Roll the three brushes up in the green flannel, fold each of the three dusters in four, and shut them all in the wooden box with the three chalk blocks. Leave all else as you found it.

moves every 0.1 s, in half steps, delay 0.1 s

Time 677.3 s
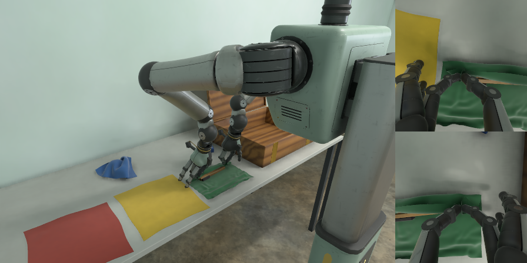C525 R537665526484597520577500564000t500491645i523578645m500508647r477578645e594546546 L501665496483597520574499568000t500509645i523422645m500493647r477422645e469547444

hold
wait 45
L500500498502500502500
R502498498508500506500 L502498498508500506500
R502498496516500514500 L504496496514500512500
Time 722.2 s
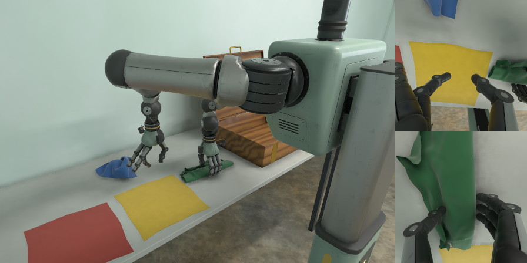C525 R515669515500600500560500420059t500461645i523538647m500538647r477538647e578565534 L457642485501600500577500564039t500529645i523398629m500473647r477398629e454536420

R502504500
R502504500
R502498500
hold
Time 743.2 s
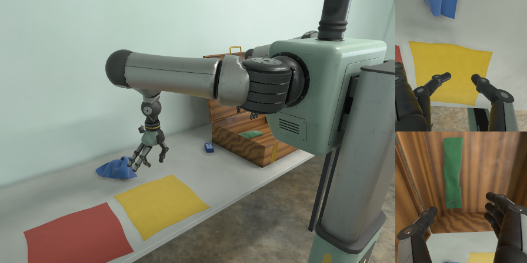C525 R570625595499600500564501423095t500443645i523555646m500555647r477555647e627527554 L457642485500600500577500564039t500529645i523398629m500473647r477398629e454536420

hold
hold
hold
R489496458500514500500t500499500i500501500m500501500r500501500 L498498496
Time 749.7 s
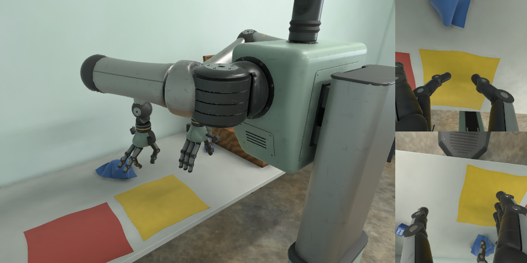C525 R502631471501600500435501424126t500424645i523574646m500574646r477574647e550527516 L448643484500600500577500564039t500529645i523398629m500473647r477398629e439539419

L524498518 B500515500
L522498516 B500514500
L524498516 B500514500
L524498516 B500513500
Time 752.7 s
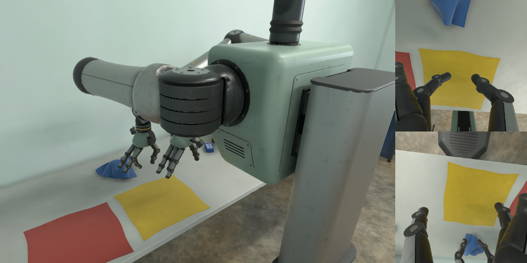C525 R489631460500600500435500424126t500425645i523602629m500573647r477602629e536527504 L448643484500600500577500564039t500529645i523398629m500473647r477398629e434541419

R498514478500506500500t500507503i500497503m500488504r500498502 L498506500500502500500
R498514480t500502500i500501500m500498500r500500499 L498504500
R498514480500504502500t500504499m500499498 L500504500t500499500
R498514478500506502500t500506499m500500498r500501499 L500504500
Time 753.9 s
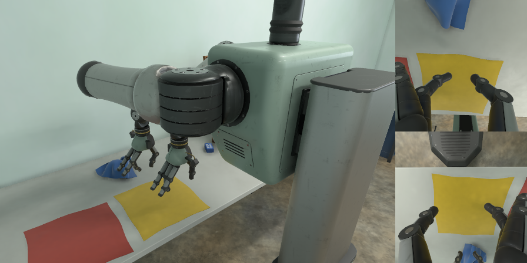C525 R486642447500600500427500432089t500446645i523601631m500553647r477601631e527537497 L446648485500600500579500562036t500528645i523398630m500474646r477398630e435543420

R498514480500506500500t500507500 L500506500
R498516478500504500500t500507500m500494500 L500506500500502500500
R500516478500504500500t500507500m500492500 L500504500t500497499i500501500m500505499r500500499
R498514480500506500500t500507500m500490500 L500504502t500499500i500499499m500501500r500499499
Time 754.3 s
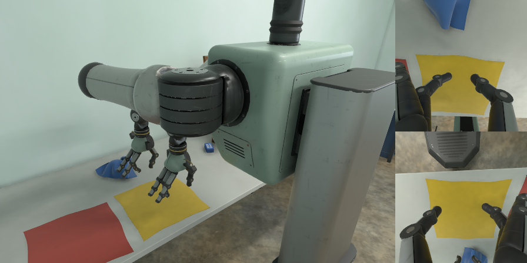C525 R485646443500600500424500435075t500453645i523601631m500546647r477601631e524541494 L445649486500600499579500561035t500527645i523399631m500475646r477399631e436544421

R498514480t500507500m500489500 L500506502t500497500i500499499m500503500
R498514478500504502500t500506500m500495500 L500506500502502500500t500500501m500498501
R498514480500506502500t500506500m500495500 L500504500i500496497r500496496
R498514480500506500500t500508500m500495500 L498504500m500499500
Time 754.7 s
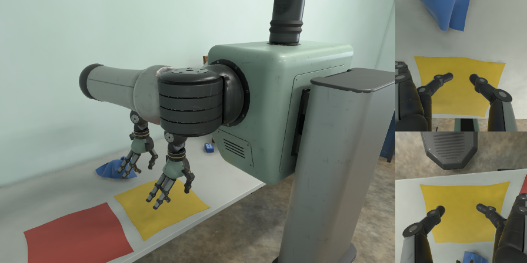C525 R484649439500600500422500437061t500459645i523601631m500538647r477601631e522543492 L445651486500600500580500560032t500526645i523400632m500476646r477400632e436545421

R498514478500504500500t500510500m500495500 L500504502i500498498
R498514480500504500500t500505500m500495500 L500504500500502500500
Rt500505500m500495500
Rt500504500m500495500 L502500498
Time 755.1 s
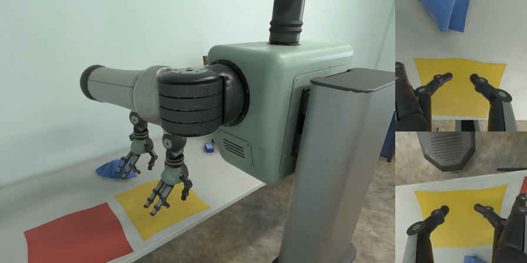C525 R483652435500600500420500440047t500467645i523601631m500532647r477601631e520547488 L444652487500600500580500559033t500527645i523398629m500476646r477400632e436546421

Rt500505499i500501499m500495499
Rt500502500m500499500
Ri500502498m500499500r500503497
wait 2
R504516500500500502500t500501500i500502498r500502498e502504502 L502514500498498502500t500499500r500497498
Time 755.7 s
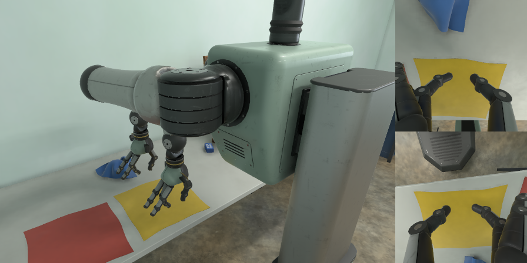C525 R483652435500600500420500440041t500470645i523601631m500528647r477601631e520547488 L445652487500600500580500559033t500527645i523398629m500476646r477400632e436546421

R506534500498500504500t500505499i500501499m500494499r500501499 L502532502t500498500m500501501
R506542502498498502500t500502500i500502498m500499500r500502498 L502540502498498504500t500496499i500501501m500504499r500498498
R504538502498498502500t500504500m500496500 L500534502498498504500t500499500i500499500m500501500
R504534500t500504499i500502498m500496499r500502498 L502532500r500499499
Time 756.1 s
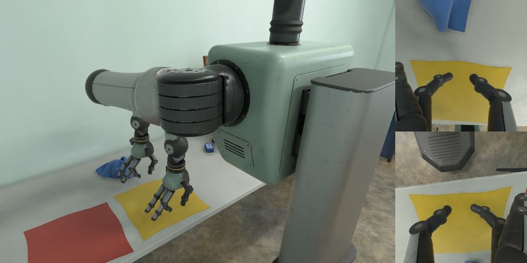C525 R484658435499600499420499440035t500473645i523600632m500525646r477600631e520550488 L444658487499600499580502560031t500525645i523398629m500476647r477398630e439550424

R504530500t500502500i500503497m500499500 L502528498500498502500
R504526500500500502500t500502500m500498500 L502524498
R502522500t500506499i500501499m500493499r500501499 L502520500
R502522500t500501500i500503497m500499500r500503497 L502520500
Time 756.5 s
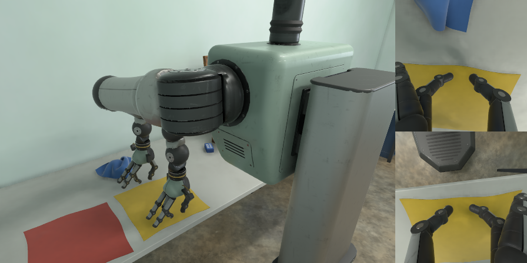C525 R484665435498600499421497439030t500475645i523600632m500523646r477599632e521556488 L444665487498600498579503561030t500525645i523398630m500477646r477397629e443555425

R502520498t500499500i500504496m500501500r500504496 L502518498
Ri500504496r500504496 L502510498
Rm500502501
hold
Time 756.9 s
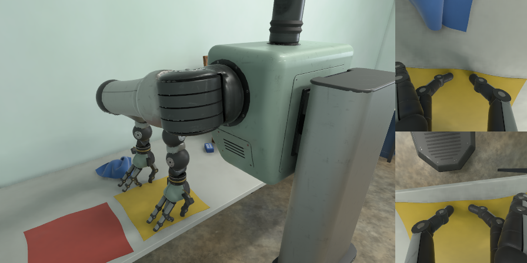C525 R484669435498600499421497439028t500476645i523599632m500522646r477599633e521557487 L444668487498600498579503561030t500525645i523398630m500477646r477397629e444557426

R502500500
hold
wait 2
R502500498 L502500498
R502502498 L502502498
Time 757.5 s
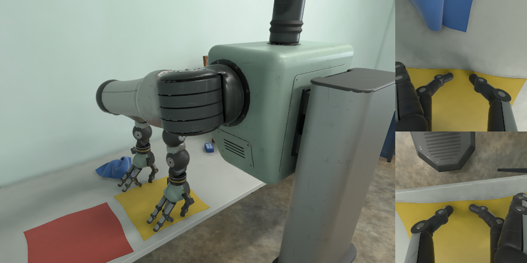C525 R484669435498600499421497439030t500475645i523599633m500523647r477598633e521558487 L444668487498600498579503561030t500525645i523398630m500477646r477397629e444557426

R502504500 L502504498
R502504500
R502506500
Lt500501499
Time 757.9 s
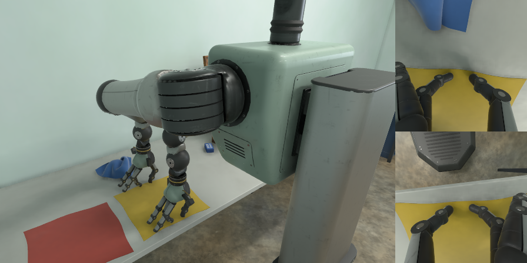C525 R484669435498600499421498439030t500476644i523599633m500523647r477598633e521558487 L444668487498600499579503561030t500524645i523398630m500477646r477397629e444557426

R500504500t500499501 L500506498t500502500
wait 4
Rt500498501 Lt500502501
hold
hold
R502504500t500502501m500496500 Lt500499501m500503500
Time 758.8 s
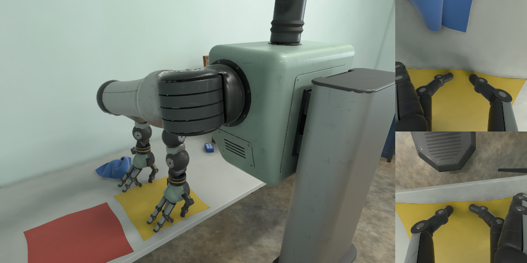C525 R484669435498600499421498439030t500476645i523599633m500523647r477598633e521558487 L444669487498600499579502561030t500525644i523398630m500477646r477397629e444557426

Rt500504501m500495500 Lt500497501m500504500
Rt500504500m500495500 Lm500504500
Rt500505500m500495500 L500506496t500496500m500504500
R500504498t500505500m500495500 Lt500496500m500504500
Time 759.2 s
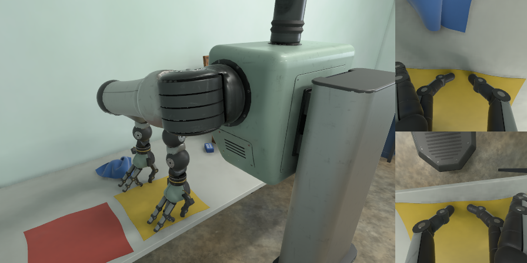C525 R484669436498600499421498439022t500478645i523599633m500518647r477598633e521558487 L444668488498600499579502561024t500522645i523398630m500481646r477397629e444557426

Rt500505500m500495500 Lt500496500m500504500
Rt500505500m500494500 L500504494m500504500
Rt500504500m500494500 Lt500496500m500504500
Rt500504501m500494500 Lm500504500
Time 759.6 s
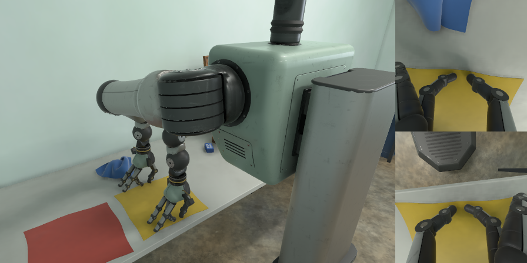C525 R484669435498600499421498439012t500483645i523599633m500513647r477598633e521558487 L444668488498600499579502561017t500519644i523398630m500485646r477397629e444557426

Rt500504501m500494500 L500506496t500497501m500505500
Rt500504500m500494499 Lt500497501m500505500
Rt500503500m500493499 Lt500497501m500505500
Rt500500499m500493499 Lt500496500m500505500
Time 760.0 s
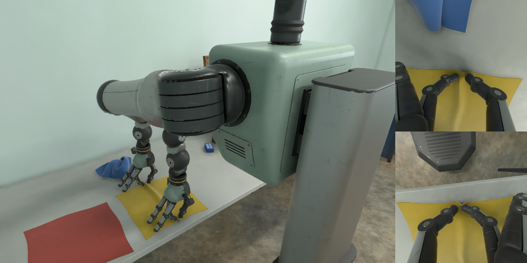C525 R484669436498600499421498439005t500485645i523599633m500508647r477598633e521558487 L444668488498600499579502561010t500517645i523398630m500489647r477397629e444557426

L500506494t500501500m500505500
Rt500505498i500504497m500492496 Lm500506500
Rt500516494i500501499m500479488r500502499 Lm500506499
Rt500524489i500498502m500469479r500499501 L502506496m500502499
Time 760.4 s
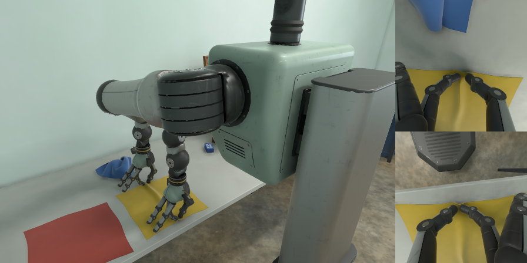C525 R484670435498600499421497439000t500487644i523600631m500501645r477598633e521558487 L444668487498600499579503562007t500518645i523398630m500493647r477397629e444557426

Rt500524488i500494505m500470478r500495504 Lt500490497i500501501m500515493r500503502
R500502500i500494505r500493505 L504504498t500481492i500504503m500527484r500506505
R500504500t500522488i500494505r500493505 Lt500475488i500507506m500533477r500506505
Ri500494504r500495504 L502504496i500507505r500506505
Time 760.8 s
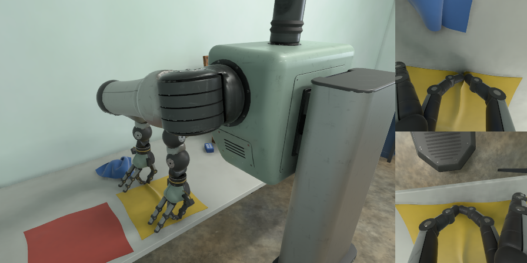C525 R484670435498600499421497439000t500490644i523594636m500501645r477592638e521558487 L444669487498600499579503561000t500515644i523402633m500498645r477402633e444557426

Ri500495503r500493504 Li500506505r500506505
Ri500496502 L502506496i500507505r500507505
Ri500495503r500496502 Li500507504r500507504
Ri500493504r500495502 Li500505503r500507504
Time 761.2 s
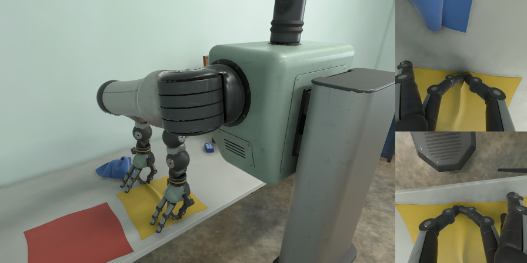C525 R484670435498600499421498439000t500490644i523589640m500501645r477586641e521558487 L444669487498600499579503562000t500514644i523408638m500498645r477408638e444557426

R500504498i500493504r500495503 Li500505503r500507504
Rr500494503 Li500507504r500507504
Ri500497502r500495502 Li500506503r500507504
Ri500497501r500497501 Lr500507503
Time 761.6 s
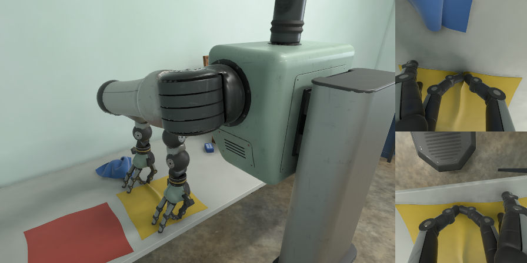C525 R484670435498600499421498439000t500490644i523582644m500501645r477579645e521558487 L444669487498600499579503561000t500514644i523417643m500498645r477418643e444557426

Ri500498501r500498501 Li500503501
Ri500499500 Li500504502
Ri500499500
hold
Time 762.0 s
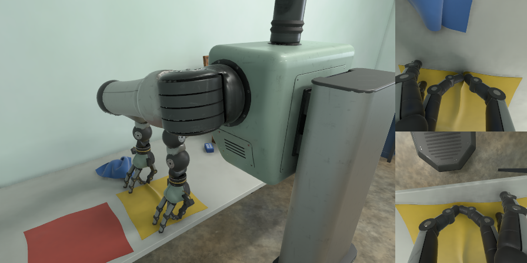C525 R484670435498600499421498439000t500490644i523580645m500501645r477578645e521558487 L444669487498600499579503561000t500514644i523421644m500498645r477422645e444557426

Ri500498501
hold
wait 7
R500494500 L502496496
R500486500 L502488496
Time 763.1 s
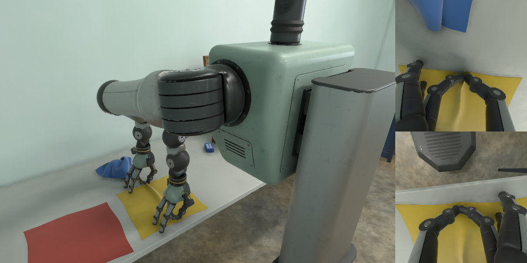C525 R484670435498600499421498439000t500490644i523577646m500501645r477577645e521558487 L444669487498600499579503561000t500514644i523422645m500498645r477423645e444557426

R500478500500500498500 L502480496500502498500
R502476498 L502476496
R502476498 L504478496502500498500
R502478500 L504478498
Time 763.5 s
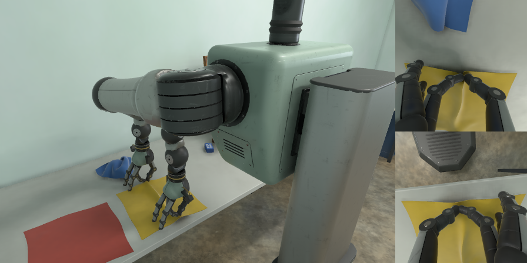C525 R484665435499600499421498439000t500490644i523577646m500501645r477577645e521555488 L444664487499600499579501561000t500514644i523422645m500498645r477423645e441554424

R500478502502498498500 L502478498
R500480500 L502480498500500498500
R502488500 L504488498
hold
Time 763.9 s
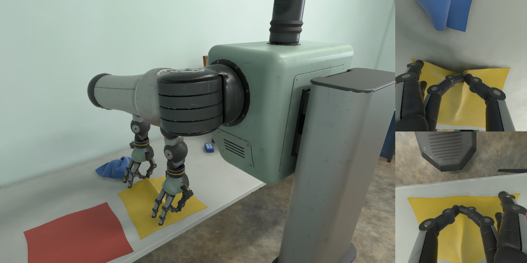C525 R484661436500600500421499438000t500490644i523577646m500501645r477577645e520553488 L444661487500600499579500561000t500514644i523422645m500498645r477423645e440552423

Rt500519490i500498501m500473481r500497501
Rt500512493i500494502m500482488r500494502 L502498500
Rt500508495m500487492
R500502498t500505497i500504498m500493495r500504498
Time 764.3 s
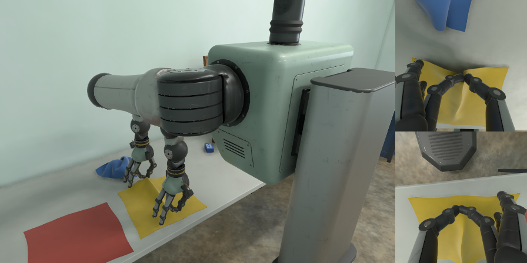C525 R484661436500600500421500439000t500489643i523573647m500501644r477573647e521553488 L444661487500600499579500561000t500514644i523422645m500498645r477423645e439552423

R500506498t500500499i500517491m500504500r500514493
R500506498498502502500t500493501i500527484m500515503r500520490
R500506500t500494501m500513503r500524485
R500506500t500492501i500515489m500513502r500516489
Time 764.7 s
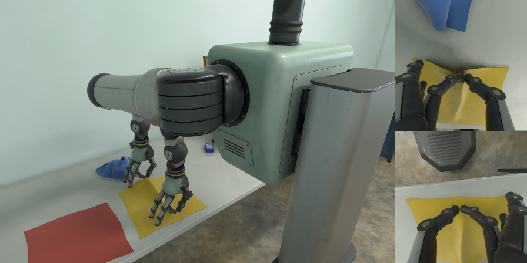C525 R483663436499600499421498439009t500485644i523596635m500511646r477592638e521554488 L444661487500600499579500561000t500514644i523422645m500498645r477423645e439552423

R500508498t500496501m500506501r500511491
R500508498500500502500t500494501m500506500
R500510500t500497501
R500512500t500494501m500506500r500501499
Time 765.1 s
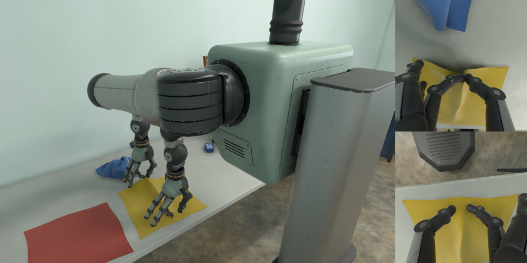C525 R483664436498600499421498439020t500480645i523602630m500518647r477602629e521555488 L444661487500600499579500561000t500514644i523422645m500498645r477423645e439552423

R500512498t500494500m500506500
R502514498
R502516500m500502500
R502512500t500499500
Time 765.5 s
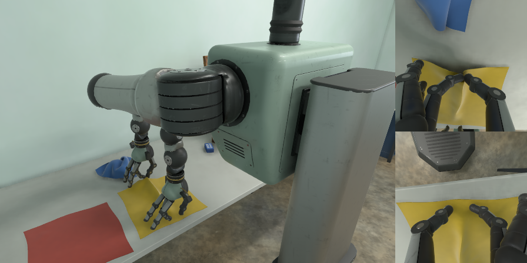C525 R483668436498600499421498439032t500474645i523602629m500524647r477603629e521558487 L444661487500600499579500561000t500514644i523422645m500498645r477423645e439552423

hold
hold
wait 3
R502500500
R502502500
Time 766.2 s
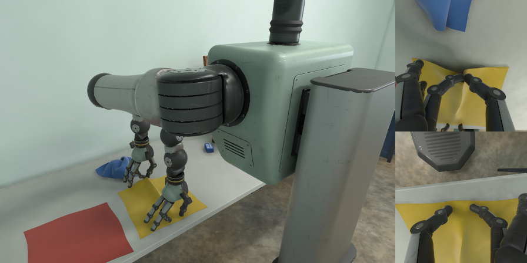C525 R483669436498600499421498439033t500474645i523602629m500524647r477603629e521558487 L444661487500600499579500561000t500514644i523422645m500498645r477423645e439552423

R502504498
R502504498
R502506498
hold
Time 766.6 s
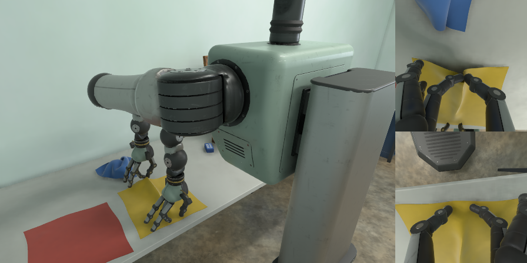C525 R483669436498600499421498439032t500474645i523602629m500524647r477603629e521559487 L444661487500600499579500561000t500514644i523422645m500498645r477423645e439552423

R502504498
R502502498498500502500 Lm500526482
Rm500499499 Lm500526481
R502498500500500500500 Lt500503502i500475484m500495504r500475484
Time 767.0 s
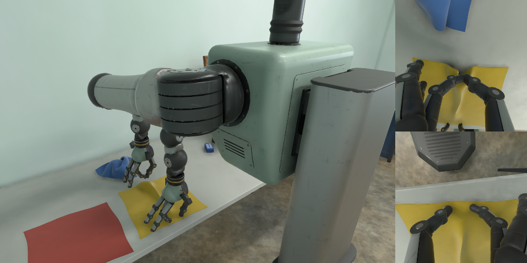C525 R483669436498600499421498439032t500474645i523602629m500524647r477603629e521559487 L444661487500600499579500561000t500511643i523422645m500501643r477423645e440552423

Rt500501501 Lt500500502m500495503
Lt500499502
Lt500496501
Rm500501501 Lt500495500
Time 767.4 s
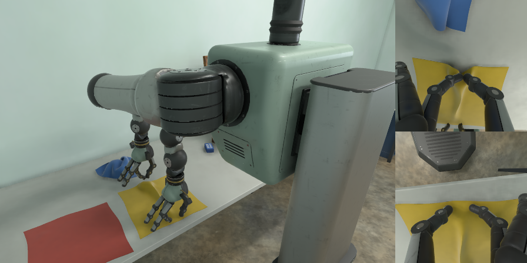C525 R483669436499600499421498439031t500475645i523602629m500523646r477603629e521559487 L444661487500600499579500561000t500512645i523399631m500496646r477399630e440552423

Rt500502500m500500501 Lt500494499
R504500500t500506499m500496500 Lt500492496i500499499m500511495r500501501
R506500502m500495500 Lt500487493i500504503m500520489r500504504
R506500502t500506500m500495500 Lt500494497i500509507m500510495r500506505
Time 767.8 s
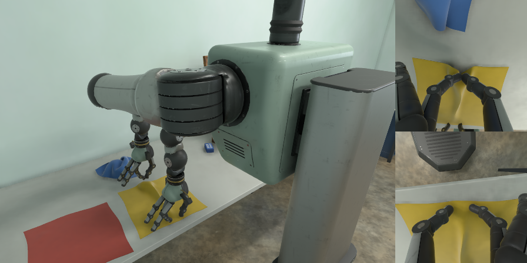C525 R483669436499600499421498439027t500477645i523602629m500522647r477603629e521559487 L444661487500600499579500561000t500509645i523399631m500496646r477398630e440552423

R506500504t500505500m500495500 Lt500498499m500505498r500506505
R508500504t500505500m500495500 Li500502501m500504498r500506505
R508500504t500505500m500495500 Lt500498499i500497497r500506505
R508500504t500505500m500495500 Li500494496m500504498r500505504
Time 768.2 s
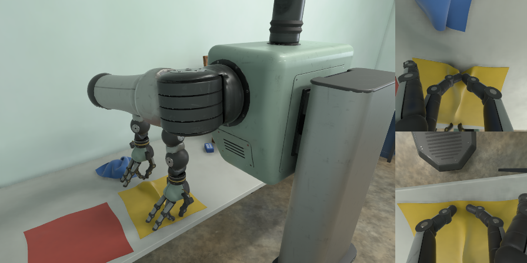C525 R484669437499600499421498439015t500483645i523602629m500516647r477603629e522559488 L444661487500600499579500561000t500510645i523411640m500496646r477405635e440552423

R506500504t500504500m500495500 Lr500501501
R506500504t500504500m500495500 Lr500498498
R508502502t500504501m500494500 Li500496497
R506504502t500504500m500494499 Lr500498498
